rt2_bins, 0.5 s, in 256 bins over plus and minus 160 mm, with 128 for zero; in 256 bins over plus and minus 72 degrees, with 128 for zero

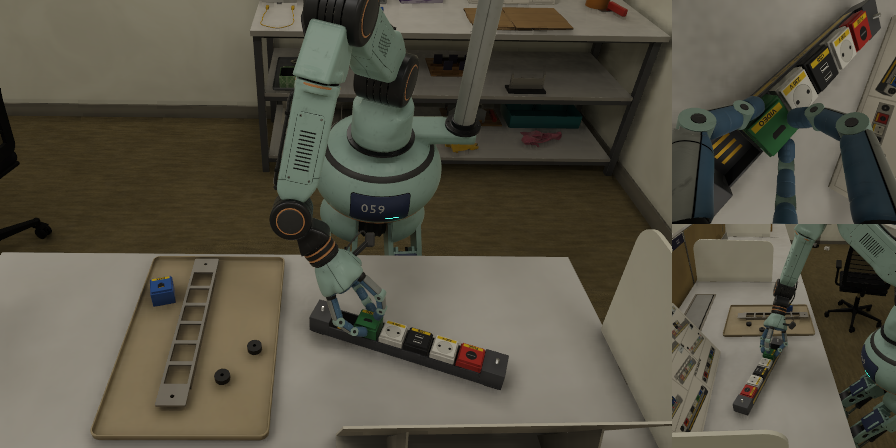R 433 -42 63, 24 59 -77, 95 2 31, 33, tips 0 -29 147, 10 6 141, -27 19 147. Base. Camera 1164 -128 855, -79 2 -62, 1 100 2

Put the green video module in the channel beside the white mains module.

0 128 129 119 128 128 128 223 128 128 128 128 128 128 128 128 128 128 128 128
